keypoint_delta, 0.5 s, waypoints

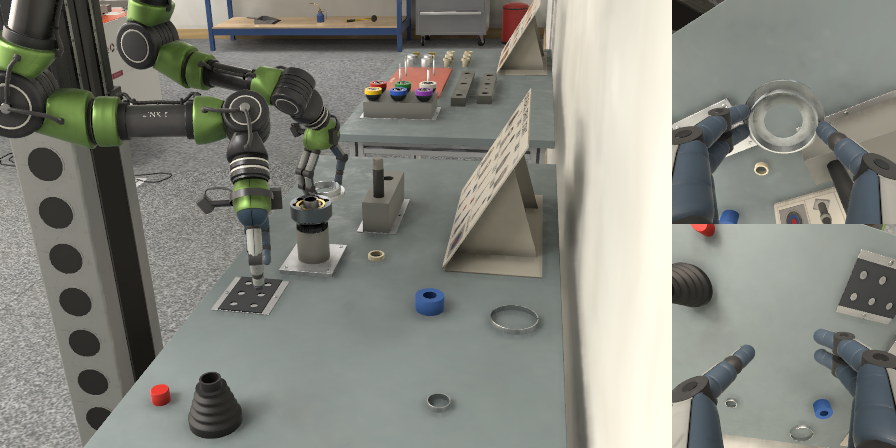R -149 550 1060, 0 100 0, -8 0 100, 61, tips 0 -39 146, 12 38 146, -12 39 146. L -53 597 1533, 1 100 0, 70 0 72, 67, tips 0 42 145, 12 -43 147, -12 -43 147. Base. Camera 706, -2 41 91, 100 5 0

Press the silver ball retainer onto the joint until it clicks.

R499501500501499495500499504t500501500i500500500m500500500 L481420390488500490508500510t500491499i500508500m500508499 B500500500
